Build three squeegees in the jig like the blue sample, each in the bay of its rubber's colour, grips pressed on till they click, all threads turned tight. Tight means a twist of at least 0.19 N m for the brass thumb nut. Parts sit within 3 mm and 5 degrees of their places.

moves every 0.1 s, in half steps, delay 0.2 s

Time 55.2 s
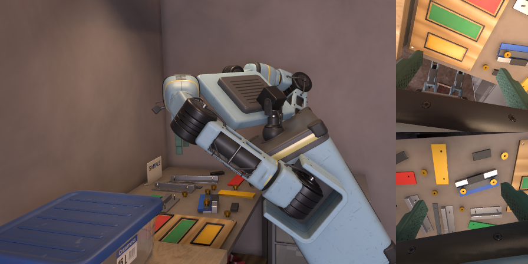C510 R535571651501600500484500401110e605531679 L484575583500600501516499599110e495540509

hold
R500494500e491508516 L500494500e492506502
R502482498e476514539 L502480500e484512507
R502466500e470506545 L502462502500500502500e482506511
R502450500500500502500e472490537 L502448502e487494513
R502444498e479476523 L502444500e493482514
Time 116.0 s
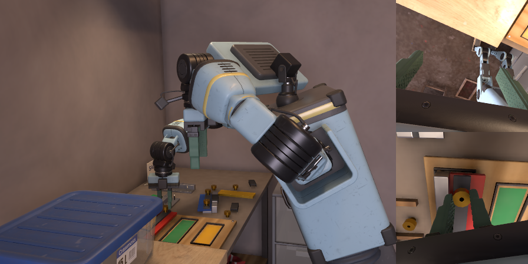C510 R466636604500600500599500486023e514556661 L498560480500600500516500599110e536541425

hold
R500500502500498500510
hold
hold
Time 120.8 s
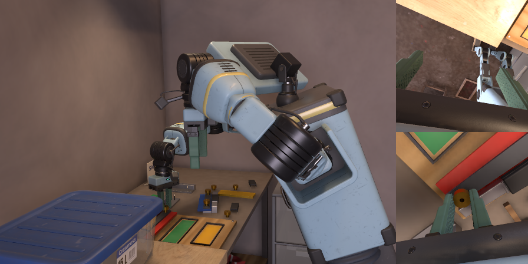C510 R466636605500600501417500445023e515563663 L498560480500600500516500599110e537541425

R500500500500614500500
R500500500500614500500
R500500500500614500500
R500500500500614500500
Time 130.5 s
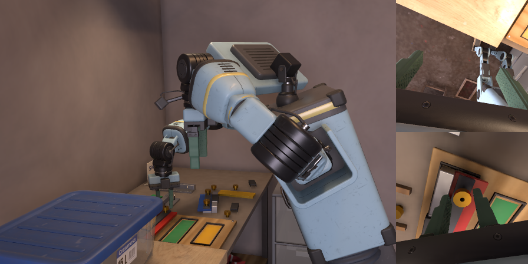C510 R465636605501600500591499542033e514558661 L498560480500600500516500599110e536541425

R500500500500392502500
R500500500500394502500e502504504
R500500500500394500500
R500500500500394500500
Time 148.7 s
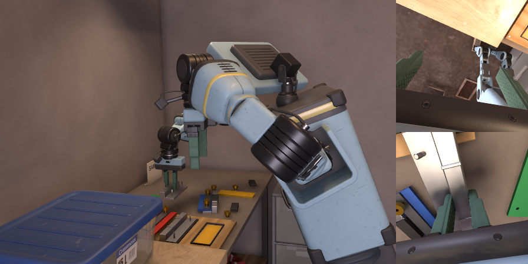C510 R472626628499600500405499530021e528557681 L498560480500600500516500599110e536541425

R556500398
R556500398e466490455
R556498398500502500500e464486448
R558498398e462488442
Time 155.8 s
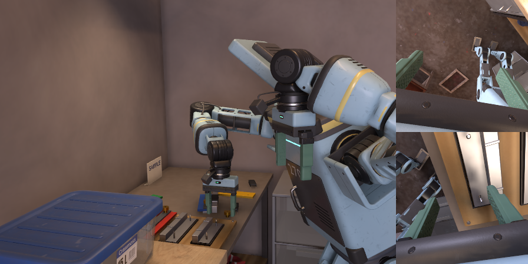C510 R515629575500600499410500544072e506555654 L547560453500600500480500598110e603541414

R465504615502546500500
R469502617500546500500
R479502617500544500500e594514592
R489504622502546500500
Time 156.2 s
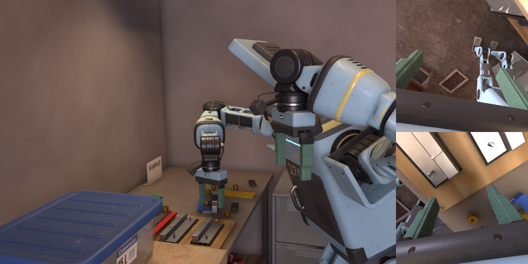C510 R507630600499600500431500572072e523559678 L547560453500600500480500598110e603541414

R499504622502546500500
R509502620500548500500
R519502619500546500500
R531504617502546498500
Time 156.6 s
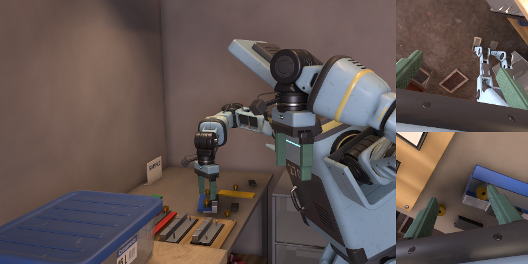C510 R505630625499600500459500591072e547565694 L547560453500600500480500598110e602541414

R541504612502546498500
R551504608500546500500e637542516
R562504603500546500500e636544504
R570504597500546500500e634538492
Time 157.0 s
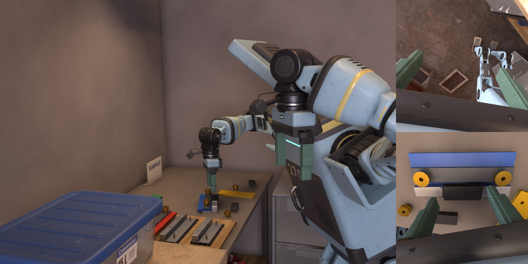C510 R512631650500600500493500600072e576572701 L547560453500600500480500598110e602541414

R576502591502546500500e627532481
R569502573502538498500
R554502554502530498500
R529502531500516500500
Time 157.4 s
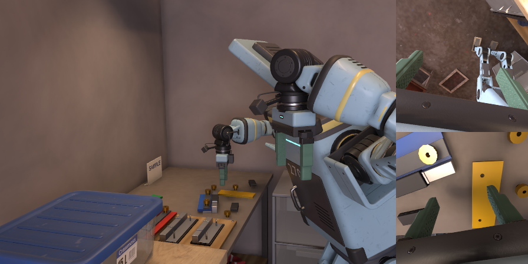C510 R525631668499600499523501597072e597579699 L547560453500600500480500598110e603541414

R510500510500506500500
R500500500
hold
R502504498
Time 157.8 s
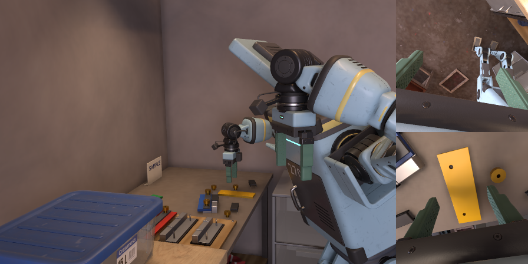C510 R532631676499600500537501593072e608580695 L547560453500600500480500598110e603541414

R512526495e510506494
R522550489e516506491
R523556487e518508491
R518550489502500500500e512504495
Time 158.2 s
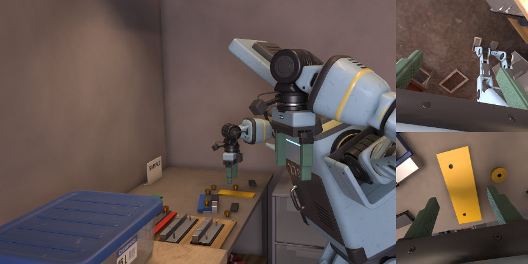C510 R534635675500600500537500593072e610580694 L547560453500600500480500598110e602541414

R510544494e506504498
R504534498
R502522500
R500506500
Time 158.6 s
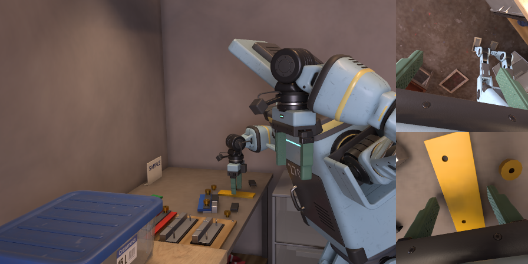C510 R537646673500600500537500593072e612581694 L547560453500600500480500598110e603541414

hold
R500500500500500500460
R500500500500500500460
R500500500500500500460
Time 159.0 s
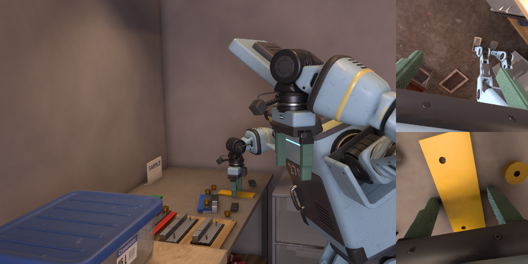C510 R537647673500600500537500593072e612581694 L547560453500600500480500598110e603541414

R500500500500500500460
R500500500500500500490
R500500500500500500490
R500500500500500500490
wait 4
R500474500
R498446500e504498498
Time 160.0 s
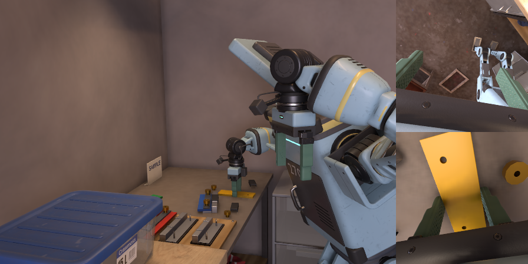C510 R537647673500600500537500593053e612581694 L547560453500600500480500598110e603541414

R494416496498494500500e500498500
R486404491498484500500e484492507
R465426478500452500500e447486520
R441460465500420500500e417482528
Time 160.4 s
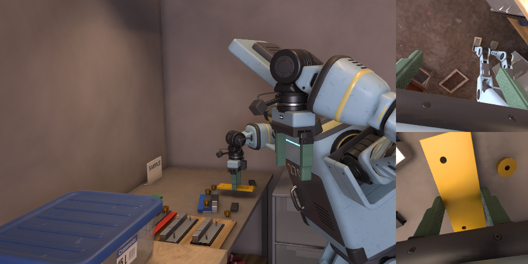C510 R537634673500600500534500594053e611580694 L547560453500600500480500598110e602541414

R430486457500402500500e401478528
R430496453500398500500e401480524
R438498447500400502500e405478514
R444500442500402502500e408476506
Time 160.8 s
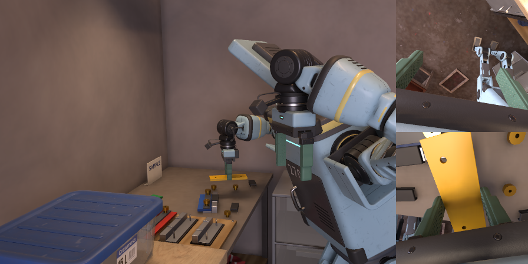C510 R525627665500600500475500597053e591576700 L546560453500600500480500598110e602541414

R453500436500400500500e408476502
R457498430498400500500e408476496
R463500426498400500500
R467500423498400502500
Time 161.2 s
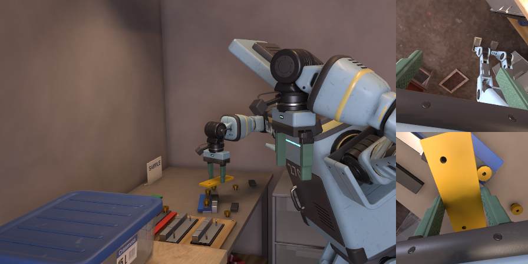C510 R513626652500600501416500554053e571571701 L547560453500600500480500598110e602541414

R473498421498400502500
R479498419500400500500
R483500419500400500500e411476466
R487500417500400502500e418474462
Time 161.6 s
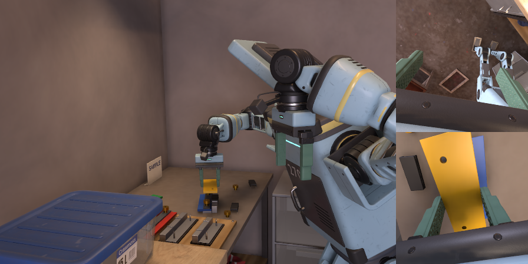C510 R507626635500600500401500483053e552566696 L547560453500600500480500598110e602541414

R491498418498400502500e420476455
R499500418498400500500
R501498418500398500500
R507498418500400500500
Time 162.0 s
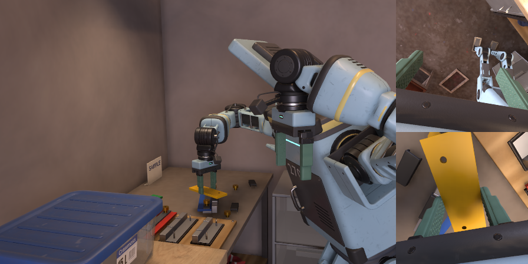C510 R505627618500600500440500420053e534561687 L547560453500600500480500598110e602541414

R510498416498402500500e433484437
R512500416498402500500e437484435
R509500418500400500500e437486425
R509500418500400500500e441492421
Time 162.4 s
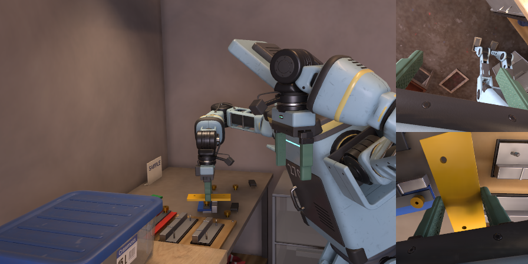C510 R507626600500600500510500401053e519558674 L547560453500600500480500598110e603541414

R506498416498400500500e447494420
R505500418498404500500e453498418
R505512420500418502500e458502416
R503524426500436502500e465510422
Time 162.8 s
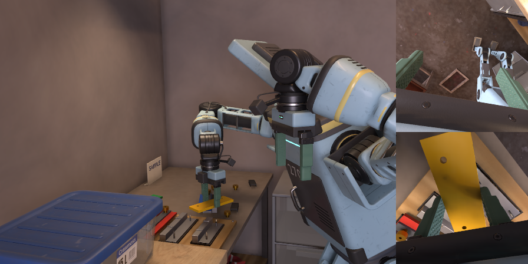C510 R509627582501600500575500434053e507557657 L547560453500600500480500598110e602541414

R503536438498464500500e475518435
R502540454498488500500
R501526478
R500508494
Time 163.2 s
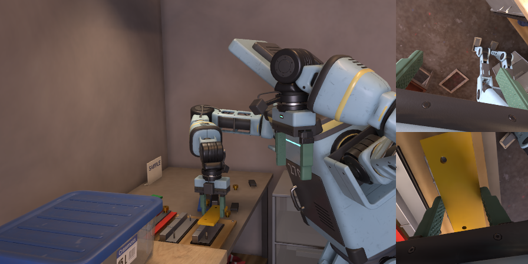C510 R509633567500600500595500468053e501560642 L547560453500600500480500598110e603541414

R500500500500500500500
hold
hold
R502502500
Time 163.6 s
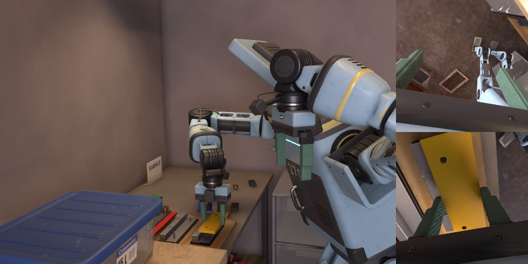C510 R510635566500600500595500468053e501561641 L547560453500600500480500598110e603541414

R502506500
R502510500
R500512500
R500512500
R500510500
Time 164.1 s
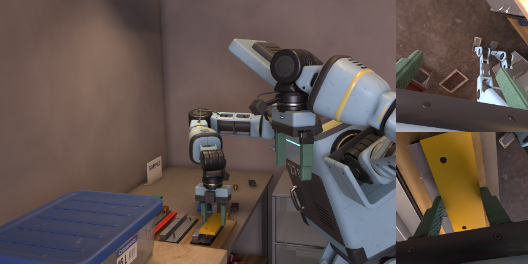C510 R510636565500600500595500468053e500562640 L547560453500600500480500598110e603541414

R500506500
hold
hold
hold
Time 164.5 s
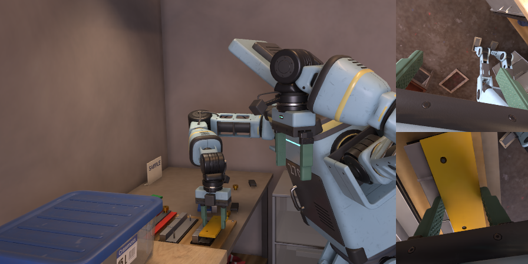C510 R510638565500600500595500468053e500563640 L547560453500600500480500598110e603541414

R500500500500500500510
R500500500500500500509
hold
hold
hold
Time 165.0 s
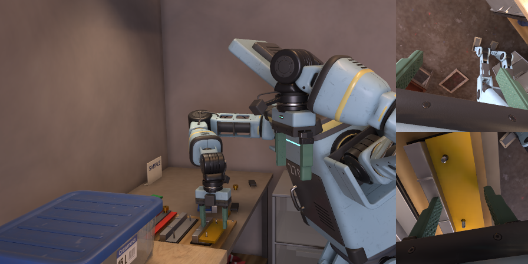C510 R510638565500600500595500468062e500563640 L547560453500600500480500598110e603541414

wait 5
R500474498
R498452502500508500509
R485452519500538500500
R474470537500572500500
R468486547500590500500e518490549
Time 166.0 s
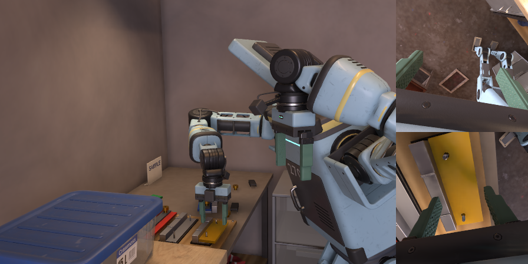C510 R509632566500600500593500462071e501559643 L547560453500600500480500598110e603541414

R464496551500598500500e520492549
R464500553500600500500e522498549
R464502553500600498500e522504547
R466502551500598498500e522504543
